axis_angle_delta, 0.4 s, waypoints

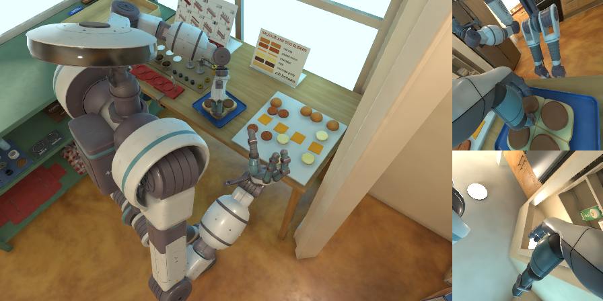R 281 -288 1309, 24 34 91, -17 -91 38, 119, tips 21 -14 152, 30 130 154, 6 130 154. L 487 220 886, -1 0 -100, 68 73 -1, 46, tips 22 -25 153, 34 -91 155, 9 -92 154. Base. Camera -77 -603 1998, 32 45 -83, 77 -64 -5

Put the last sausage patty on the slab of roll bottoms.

right position: 0.0 0.0 0.0; thumb: 0.0 0.0 0.0; index: 0.0 0.0 0.0; middle: 0.0 0.0 0.0
left position: 0.0 0.0 0.1; rotation: 0.02 -0.99 -0.11 0.1; gripper: 5.3; thumb: -0.1 0.5 0.1; index: 0.0 -0.5 0.0; middle: -0.1 -0.5 0.0
base: 0.0 0.0 0.0
